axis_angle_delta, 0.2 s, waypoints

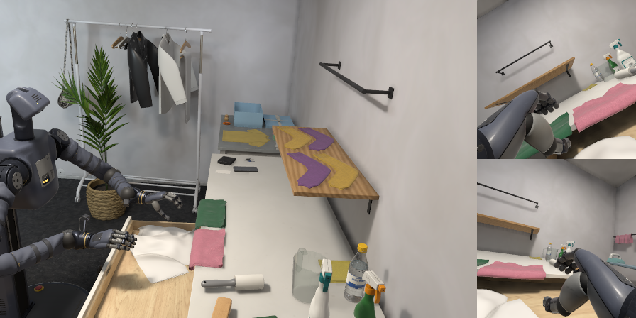R 516 -231 166, 82 23 -52, 57 -39 73, 61, tips 15 9 124, 21 85 125, 4 85 125, -12 86 122, -28 88 109. L 649 29 175, 73 -20 -65, -66 1 -75, 63, tips 15 -8 125, 21 -86 126, 4 -86 125, -12 -87 122, -27 -89 109. Base. Camera 877 -1573 1042, 3 94 -35, 100 -1 6

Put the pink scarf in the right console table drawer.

right position: 3.5 0.0 -0.3; rotation: -0.85 -0.08 0.52 5.1; gripper: 6.2; thumb: 0.0 -0.1 0.0; index: 0.0 0.1 0.0; middle: 0.0 0.0 0.0; ring: 0.0 0.1 0.0; little: 0.0 -0.1 0.0
left position: 0.9 -1.3 -0.8; rotation: 0.02 -1.00 0.04 1.0; gripper: 6.5; thumb: 0.0 0.0 0.0; index: 0.0 -0.1 0.0; middle: 0.0 0.0 0.0; ring: 0.0 0.0 0.0; little: 0.0 0.1 0.0
base: 0.0 0.0 0.0
